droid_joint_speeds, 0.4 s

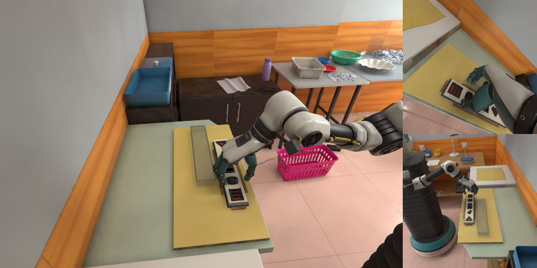R joints 7 22 107 13 -77 17, 473 -351 923, 0 0 -100, 98 -19 0, 48, tips 15 16 125, 24 78 125, 6 78 125, -10 40 66, -21 40 59. Torso joints 426. Base. Camera 667 31 1371, -21 -79 -58, -96 27 -2

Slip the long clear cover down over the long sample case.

[-0.11, 0.44, -0.01, 0.37, 0.15, 0.15, 0.51, 0.000, 0.000, 0.000, 0.000, 0.000, 0.000, 0.000, 0.000, 0.000, 0.000, 0.000, 0.000, 0.000, 0.000, 0.000, 0.000, 0.000, 0.000, 0.000]
